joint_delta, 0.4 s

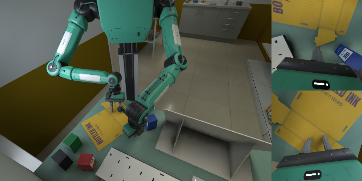R joints 39 31 -76 111 -155 88 82, 489 -102 16, 34 -6 -94, -15 -99 0, 40. L joints 58 3 -64 51 58 -88 -102, 679 0 45, -10 -7 -99, -60 80 1, 0. Torso joints 783. Base. Camera 1039 -9 672, -74 5 -67, 7 100 -1

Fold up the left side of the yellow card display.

R496497495486500489496501 L480507547539581452632500
